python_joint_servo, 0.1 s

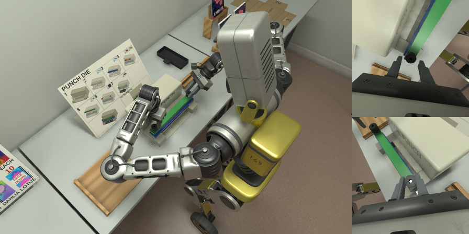R joints 96 60 -107 131 -99 37 5, 375 -81 936, 25 62 -75, 93 -37 0, 27. L joints 77 48 -68 122 -91 104 0, 364 171 960, 0 -1 -100, -95 -31 0, 44. Torso joints 384. Base. Camera -95 520 1863, 38 -41 -83, -74 -68 0
right.servo_j([1.670, 1.051, -1.869, 2.293, -1.732, 0.653, 0.079])
right.gripper.move(0.027)
left.servo_j([1.340, 0.845, -1.194, 2.134, -1.595, 1.811, -0.001])
left.gripper.move(0.044)
torso.move(0.384)
base.move(0.000, 0.000, 0.000)

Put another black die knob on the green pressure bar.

right.servo_j([1.671, 1.051, -1.869, 2.293, -1.732, 0.654, 0.078])
right.gripper.move(0.000)
left.servo_j([1.354, 0.840, -1.212, 2.132, -1.591, 1.808, 0.006])
torso.move(0.383)
